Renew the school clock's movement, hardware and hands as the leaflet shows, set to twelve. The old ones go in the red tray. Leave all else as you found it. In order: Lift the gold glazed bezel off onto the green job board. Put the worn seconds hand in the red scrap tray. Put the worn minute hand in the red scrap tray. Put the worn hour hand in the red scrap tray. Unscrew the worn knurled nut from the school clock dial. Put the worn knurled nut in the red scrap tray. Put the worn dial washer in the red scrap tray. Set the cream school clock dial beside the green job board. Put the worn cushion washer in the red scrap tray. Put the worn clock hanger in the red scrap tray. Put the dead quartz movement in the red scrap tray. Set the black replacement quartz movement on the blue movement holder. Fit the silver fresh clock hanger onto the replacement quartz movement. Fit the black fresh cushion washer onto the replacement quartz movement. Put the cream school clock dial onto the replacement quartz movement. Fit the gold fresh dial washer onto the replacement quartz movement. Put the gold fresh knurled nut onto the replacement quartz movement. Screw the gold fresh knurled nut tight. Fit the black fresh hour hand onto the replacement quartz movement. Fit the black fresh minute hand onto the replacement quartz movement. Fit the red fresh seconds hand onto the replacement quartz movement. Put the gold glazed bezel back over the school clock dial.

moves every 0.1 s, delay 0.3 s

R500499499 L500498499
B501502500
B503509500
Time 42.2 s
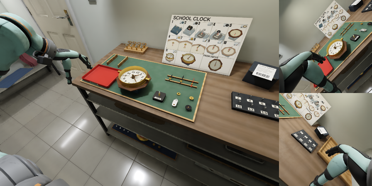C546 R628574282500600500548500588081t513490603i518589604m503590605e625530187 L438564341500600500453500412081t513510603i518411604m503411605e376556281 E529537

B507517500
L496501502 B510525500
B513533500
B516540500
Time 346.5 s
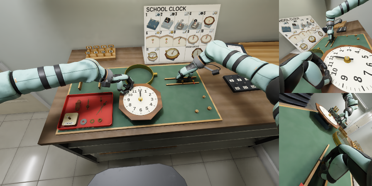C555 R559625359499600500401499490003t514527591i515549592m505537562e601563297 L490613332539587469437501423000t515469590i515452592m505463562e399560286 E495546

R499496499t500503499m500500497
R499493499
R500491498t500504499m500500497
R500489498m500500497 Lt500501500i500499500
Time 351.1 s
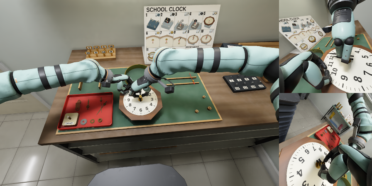C555 R502608322508600505401508493002t515527591i516547591m505537555e590548305 L490613332539587469437501423000t515469590i515452591m505463562e399560286 E495546

R500500499
R500501499
R500502499
R500501499
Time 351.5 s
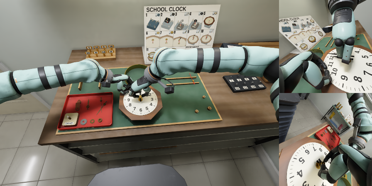C555 R502608322508600505401508493002t515527591i516547591m505537555e590548305 L490613332539587469437501423000t515469590i515452592m505463562e399560286 E495546

R500501499 Li500501500
R500501499
Lt500500501
hold
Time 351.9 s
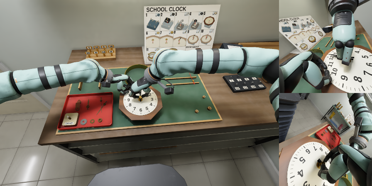C555 R502609322508600505401508493002t515527591i516547591m505537555e590549305 L490613332539587469437501423000t515469590i515452592m505463562e399560286 E495546

hold
R500501499t500507497i500495498m500501499
R500502499t501508496i501494497
Lt500501500
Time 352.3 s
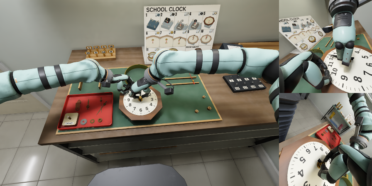C555 R502610322508600505401508493002t515527591i516547591m505537555e590549305 L490613332539587469437501423000t515469590i515453592m505463562e399560286 E495546

Rm500500499 Li500499500
hold
hold
R500502499 Lt499501501
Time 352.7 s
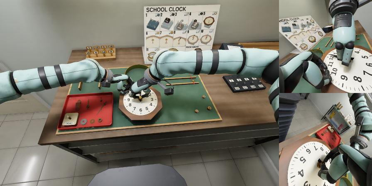C555 R502610322507600505401508493003t515527590i516547591m505538554e590549305 L490613332539587469437501423000t515468590i515453592m505463562e399560286 E495546

R500504499
R500505499
R500505499
R500505499
hold
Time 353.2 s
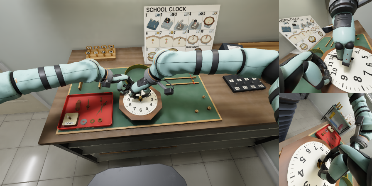C555 R502610322507600505401508493003t515527590i516547591m505538553e590550305 L490613332539587469437501423000t515469590i516452592m505463562e399560286 E495546

R500501499
R500499499
R500498499
hold
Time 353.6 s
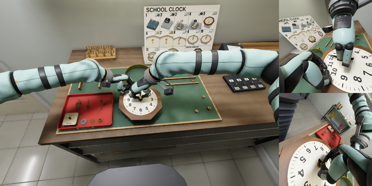C555 R502610323507600505401508493003t515527589i516547591m505538553e590550305 L490613333539587469437501423000t515469590i516452592m505463562e399560287 E495546

hold
Rt500506498i500495498
R500499499500499500500t500502499i500498499
Rt500499500i500501500
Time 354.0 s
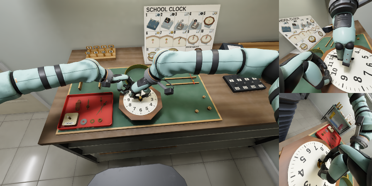C555 R502610322508600505401508493003t515527590i516548592m505538553e590549305 L490613332539587469437501423000t515469590i516452592m505463562e399560286 E495546

R500498499500501500500i501500500
R502492500i500501500
R507486503t500498500i500502500
R522489510t500495501i499507500m500500502
R536495517499500501500t500497500m500500505
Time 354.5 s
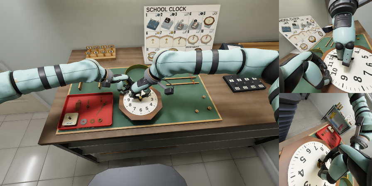C555 R502610322508600504401508492003t515527590i516548592m505538553e590549305 L490613332539587469437501423000t515469590i516452592m505463562e399560286 E495546

R544497522499500502500i499505500m500499506
R547498523499499502500i499502500m500499506
R547499523499499501500m500500504
R546499523499500501500m500500503 Lt500501501
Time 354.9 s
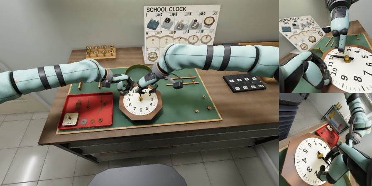C555 R511606327507600504401507493010t515523591i516553592m505537555e597548301 L490613332539587469437501423000t515469590i516452592m505463562e400560286 E495546

R546500523499500501500
R546502523499500501500
R546504523500500501500
R546507523500499501500e502505498
